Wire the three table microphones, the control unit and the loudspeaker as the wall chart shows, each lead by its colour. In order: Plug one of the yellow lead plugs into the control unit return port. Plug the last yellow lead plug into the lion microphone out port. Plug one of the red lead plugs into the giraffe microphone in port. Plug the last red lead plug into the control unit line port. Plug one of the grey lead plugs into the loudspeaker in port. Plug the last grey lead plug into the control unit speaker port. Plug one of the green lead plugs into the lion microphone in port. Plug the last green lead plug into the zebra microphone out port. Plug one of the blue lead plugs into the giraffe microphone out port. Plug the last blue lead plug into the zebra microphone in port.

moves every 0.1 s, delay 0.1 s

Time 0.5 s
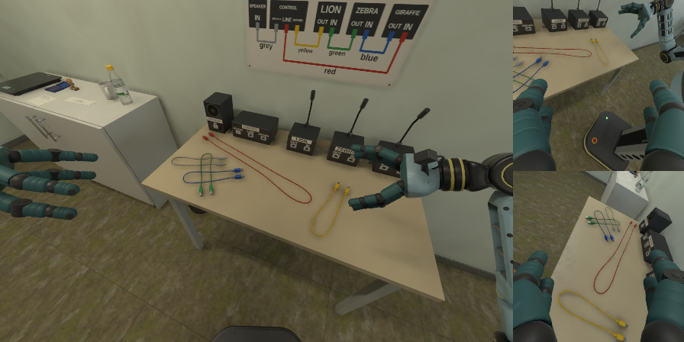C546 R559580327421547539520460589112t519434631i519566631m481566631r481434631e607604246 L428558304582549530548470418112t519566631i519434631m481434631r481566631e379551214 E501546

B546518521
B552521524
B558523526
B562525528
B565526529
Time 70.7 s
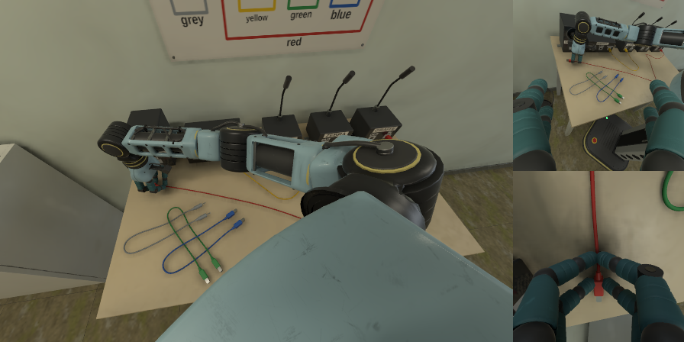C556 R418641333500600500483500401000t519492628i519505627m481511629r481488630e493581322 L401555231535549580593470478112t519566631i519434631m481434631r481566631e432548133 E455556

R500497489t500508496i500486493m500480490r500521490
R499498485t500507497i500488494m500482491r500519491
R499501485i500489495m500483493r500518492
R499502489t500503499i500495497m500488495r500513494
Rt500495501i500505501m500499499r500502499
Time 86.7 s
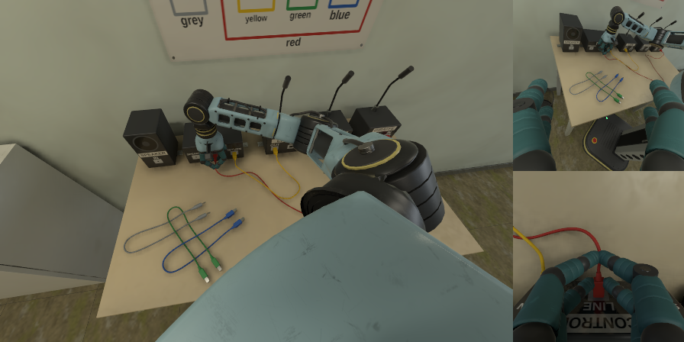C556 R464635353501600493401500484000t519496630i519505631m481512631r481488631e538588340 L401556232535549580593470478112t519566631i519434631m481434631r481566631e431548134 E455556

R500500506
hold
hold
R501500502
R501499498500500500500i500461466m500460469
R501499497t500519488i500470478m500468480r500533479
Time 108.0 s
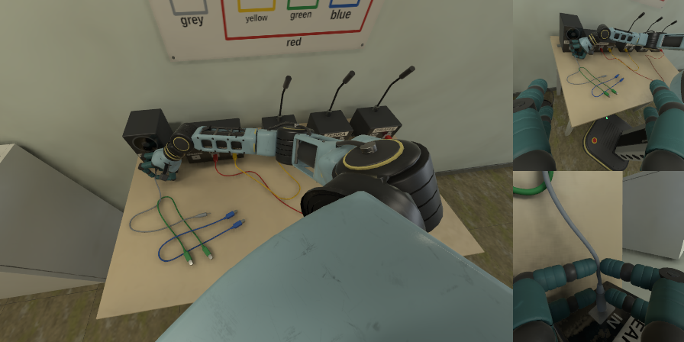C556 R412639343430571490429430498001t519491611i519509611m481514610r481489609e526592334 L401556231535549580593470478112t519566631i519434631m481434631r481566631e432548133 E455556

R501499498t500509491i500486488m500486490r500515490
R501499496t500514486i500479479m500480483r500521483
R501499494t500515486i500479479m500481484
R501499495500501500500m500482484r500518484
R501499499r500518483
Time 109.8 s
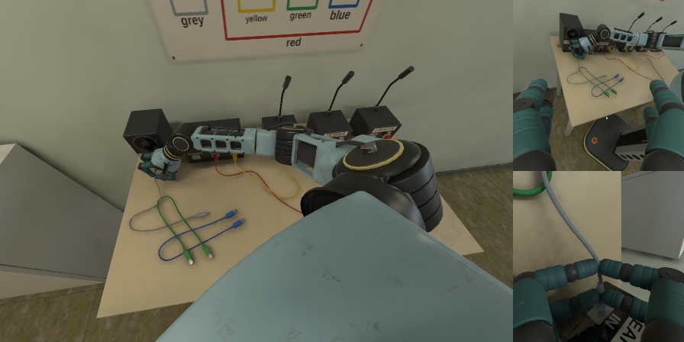C556 R412639343430571490429430498000t519493609i519507609m481511608r481493608e525592335 L401556232535549580593470478112t519566631i519434631m481434631r481566631e431548134 E455556

hold
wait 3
R500500505
R500500506r500518482
R500500508
hold
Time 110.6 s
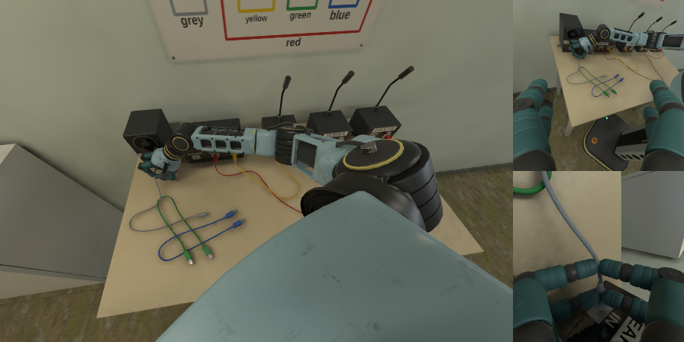C556 R412639344430571490429430498000t519493609i519507609m481511608r481493608e525592335 L401556232535549580593470478112t519566631i519434631m481434631r481566631e431548134 E455556

hold
hold
Rt500514487
R501500508
R502500508
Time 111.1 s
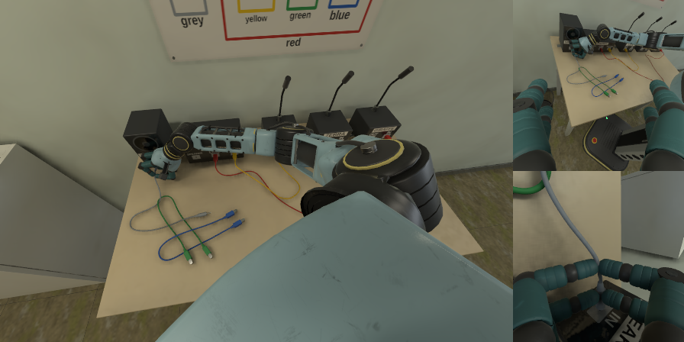C556 R412639344430571490429430498000t519493609i519507609m481511608r481493608e525592335 L401556232535549580593470478112t519566631i519434631m481434631r481566631e431548134 E455556

R502500510
R502500511
R501500513
R501500513
R501501512
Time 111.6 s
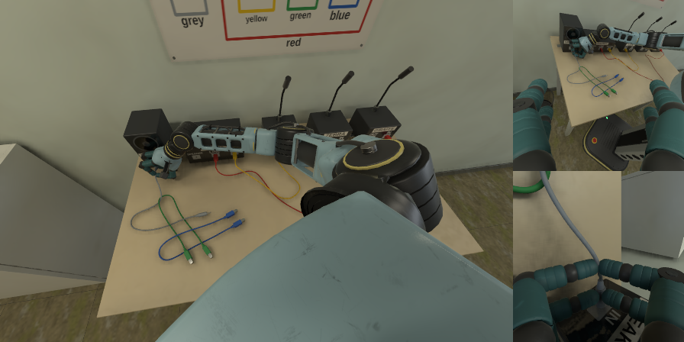C556 R412639345430571490429430498000t519493609i519507609m481511608r481493608e525592336 L401556232535549580593470478112t519566631i519434631m481434631r481566631e431548134 E455556

Ri500480480
hold
R500501508
hold
hold
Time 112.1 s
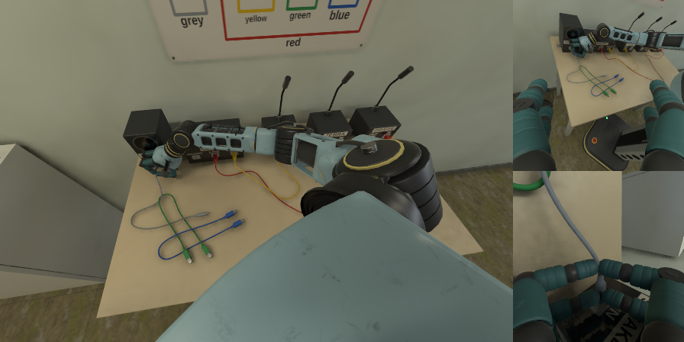C556 R412639346430571490429430498000t519493609i519507608m481511609r481494608e525592336 L401556232535549580593470478112t519566631i519434631m481434631r481566631e431548134 E455556

hold
R500501506
Rt500512489i500483483m500483483r500515485
Rt500503496i500493493m500492493r500505494
Rt500492500i500507499m500503499r500492500
Rt500489501i500511501m500507501r500489502
Rt500489502i500513502m500510503r500486504
Ri500508501m500509502r500492502
Rt500498500m500507501
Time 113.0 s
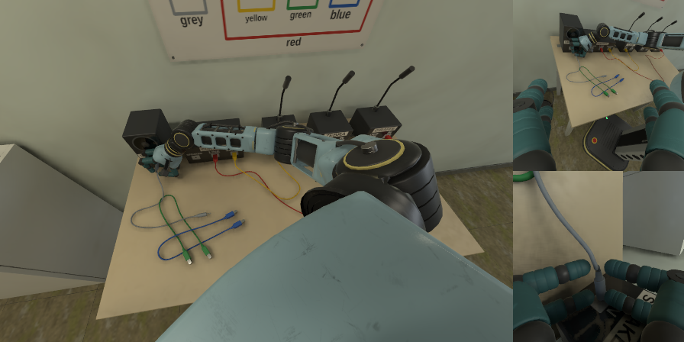C556 R412639346430571490429430498016t519483609i519515608m481515608r481485608e525592334 L401556231535549580593470478112t519566631i519434631m481434631r481566631e432548133 E455556

Ri500500501m500505501r500499500
R501500498502498501500t500501500i500499500
R501501494505494501500
R501502490505493501500m500500501
R501502487m500497499
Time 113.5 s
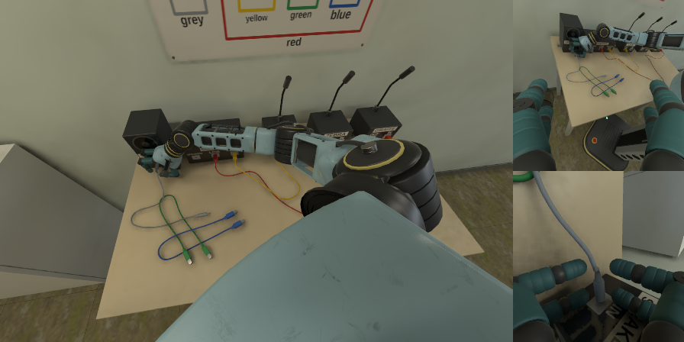C556 R412639346430571491429429495021t519482609i519518609m481522610r481482609e525592335 L401556231535549580593470478112t519566631i519434631m481434631r481566631e432548133 E455556

R501502489m500496499
R501501493
hold
hold
hold
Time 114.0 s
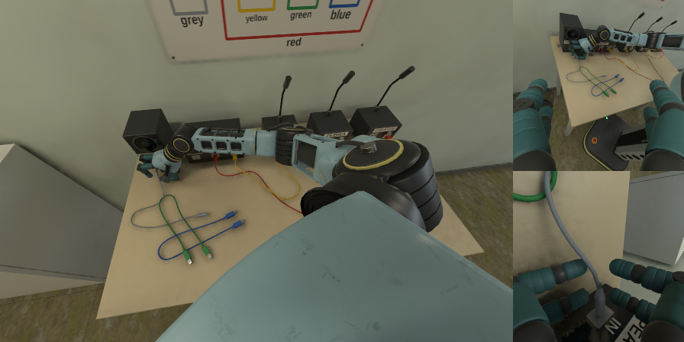C556 R412640342430571489430429490020t519482609i519518609m481518609r481482609e525592334 L401556231535549580593470478112t519566631i519434631m481434631r481566631e432548133 E455556

R501499497501499501500
R502498494t500505500i500495500m500495500r500505500
R502498494
Rt500505500i500495500m500495500
Rt500505500i500495500m500495500r500505500
Rt500505500i500495500m500495500r500505500
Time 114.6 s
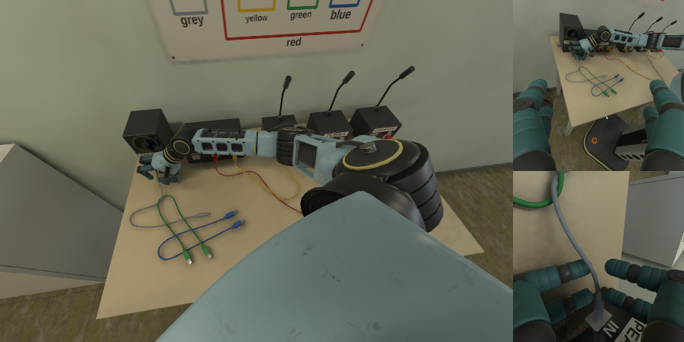C556 R412640341430570490430429489010t519487609i519513609m481514609r481486609e526593334 L401556231535549580593470478112t519566631i519434631m481434631r481566631e432548133 E455556

Rt500505500i500495500m500495500r500505500
Rt500505500i500495500m500495500r500505500
Rt500505500i500495500m500501500r500499500
Rt500505500i500495501m500501500r500499500
Rt500505499i500495500m500501499
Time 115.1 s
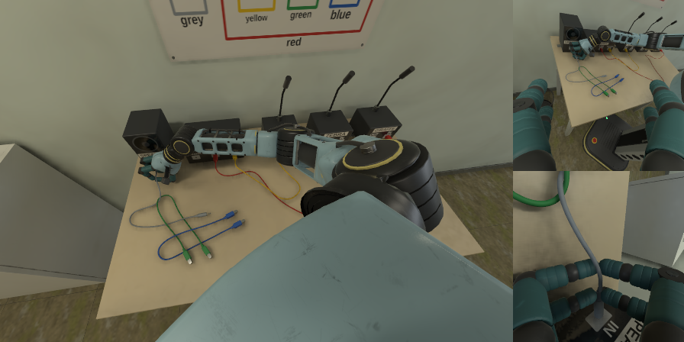C556 R412640340430570489430429489000t519494610i519507609m481510610r481490610e526593334 L401556231535549580593470478112t519566631i519434631m481434631r481566631e432548133 E455556

Rt500506499i500494499
Ri500493498
Rt500507494i500490491m500491494r500509494
Rt500512488i500482482m500483486r500517486
Rt500514485i500479478m500481483r500519483
Rt500513487m500482485
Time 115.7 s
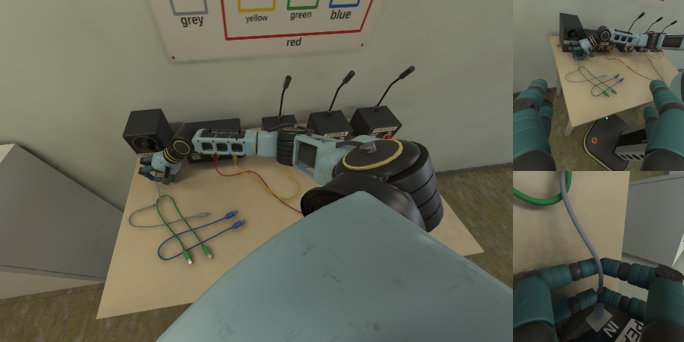C556 R412640340430570489430429489000t519496610i519506611m481508608r481492608e526593334 L401556231535549580593470478112t519566631i519434631m481434631r481566631e432548133 E455556

Rt500512488i500481481m500485487r500515487
Rt500512489
Rt500506493i500487487m500490492r500509492
Rt500495497i500500495m500501498r500498498
Rt500488499i500511498m500510501r500490501
Rt500487500i500512500m500511502r500489502
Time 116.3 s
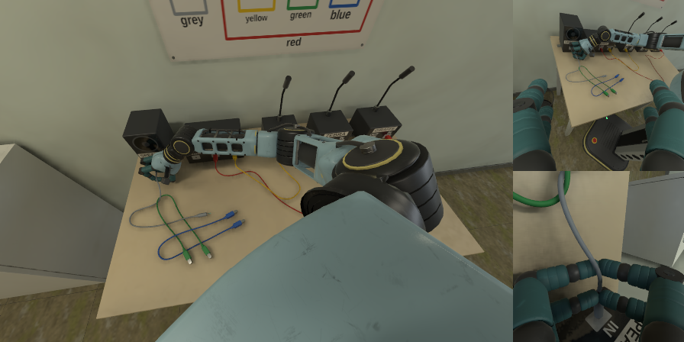C556 R412640341430570490430429489000t519493608i519506608m481508607r481492607e526593334 L401556231535549580593470478112t519566631i519434631m481434631r481566631e432548133 E455556

Rt500488502m500512503r500488503
Rt500495501m500506502r500495502
Rm500502501
Rt500501500m500499500r500501500
R502499502
R502499504
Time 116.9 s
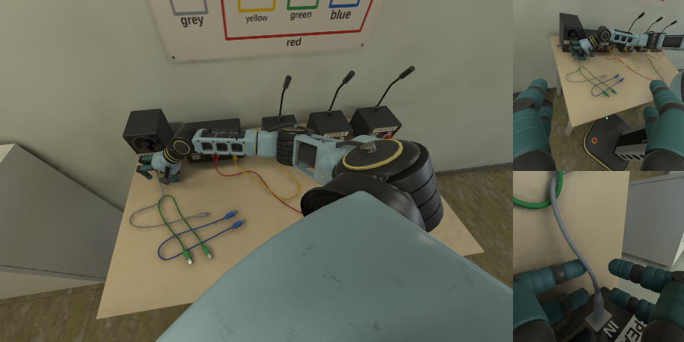C556 R412640341430570489430429489019t519482609i519517609m481518609r481482609e526593334 L401556231535549580593470478112t519566631i519434631m481434631r481566631e432548133 E455556

R502498507
R502498507
hold
hold
R501499501
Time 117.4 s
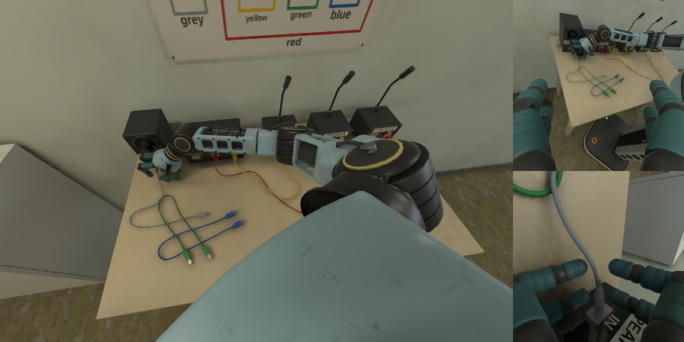C556 R412639343430570489430429489019t519482609i519517609m481518609r481482609e526592334 L401556231535549580593470478112t519566631i519434631m481434631r481566631e432548133 E455556

hold
R501499500
Rt500505500i500495500m500495500r500505500
hold
R500499500t500505500i500495500m500495500r500505500
Rt500505500i500495500m500495500r500505500
Rt500505500i500495500m500495500r500505500
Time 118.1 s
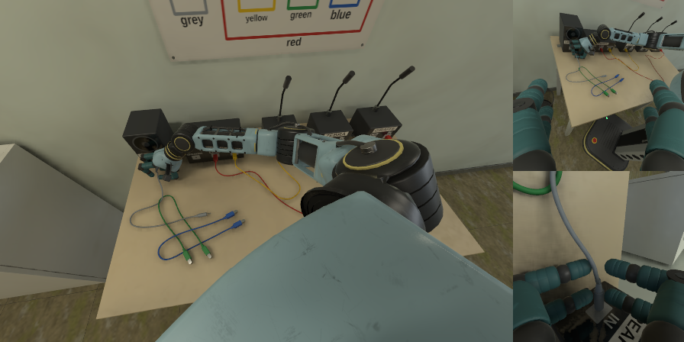C556 R412639343430570489430429489009t519487609i519513609m481513609r481487609e526592335 L401556231535549580593470478112t519566631i519434631m481434631r481566631e432548133 E455556

Rt500505500i500495500m500495500r500501500
Rt500505500i500495500m500500499r500499499
Rt500505500i500495500m500501499r500499499
Rt500505500i500495500
Ri500494499
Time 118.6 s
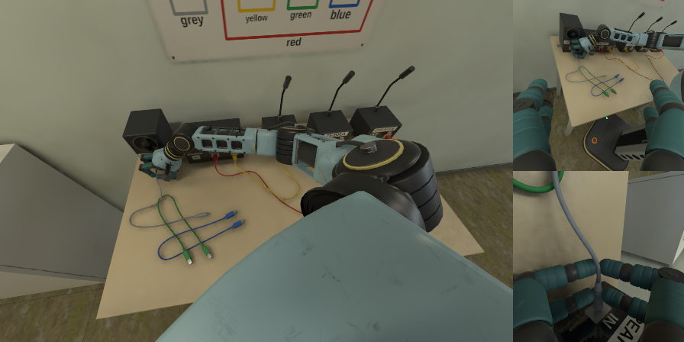C556 R412639343430570489430429489000t519493610i519508610m481511610r481487609e526592335 L401556231535549580593470478112t519566631i519434631m481434631r481566631e432548133 E455556

Rt500504497i500495496m500494497r500505497
Rt500504496i500493495m500493497r500506497
Ri500494495m500494497
hold
hold
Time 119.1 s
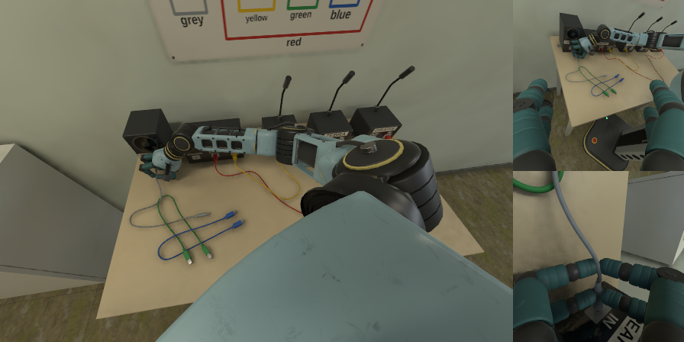C556 R412639343430570490430429489000t519494610i519507610m481509608r481490608e526592335 L401556231535549580593470478112t519566631i519434631m481434631r481566631e432548133 E455556

hold
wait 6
Rt500503497i500496496m500497498r500502498
Rt500498499i500501498m500501500r500499500
Rt500492499i500507499m500506501r500495501
Rt500490500i500509500m500507501r500494501
